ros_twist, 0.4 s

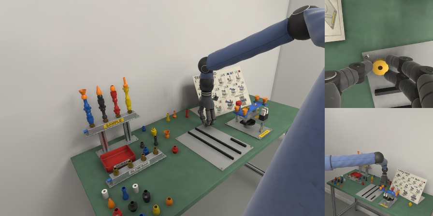R 883 -324 885, -1 0 -100, -100 0 1, 20, tips 0 -22 176, 15 20 178, -15 21 178. Base. Camera 40 272 1495, 84 -32 -44, -39 -92 -7

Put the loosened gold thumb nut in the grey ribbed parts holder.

twist: {linear: {x: -0.001, y: 0.001, z: -0.014}, angular: {x: 0.00, y: 0.00, z: 0.00}}
gripper: {position: 0.005}
thumb: {thumb_x: 0.000, thumb_y: 0.000, thumb_z: 0.000}
index: {index_x: 0.000, index_y: 0.000, index_z: 0.000}
middle: {middle_x: 0.000, middle_y: 0.000, middle_z: 0.000}
cmd_vel: {linear: {x: 0.000, y: 0.000}, angular: {z: 0.000}}
